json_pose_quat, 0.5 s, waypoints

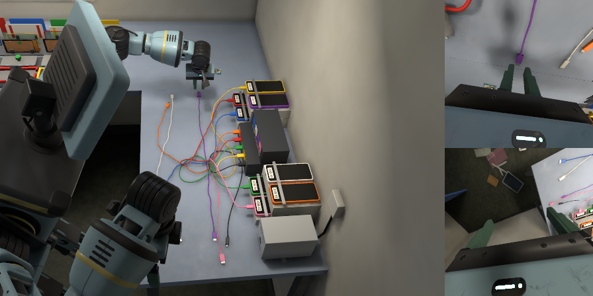R 420 -249 382, 0 0 -100, 0 100 0, 110. L 410 689 57, -4 26 -97, -99 -13 0, 21. Base. Camera 523 -656 1184, 0 67 -74, 100 7 7
{"right": {"position": [0.420, -0.249, 0.382], "rotation": [0.001, -0.001, 1.000, 0.001], "gripper": 0.110}, "left": {"position": [0.410, 0.689, 0.057], "rotation": [0.086, -0.747, 0.652, 0.100], "gripper": 0.021}, "base": [0.000, 0.000, 0.000]}

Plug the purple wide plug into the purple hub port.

{"left": {"position": [0.410, 0.690, 0.015], "rotation": [0.086, -0.746, 0.653, 0.099]}}
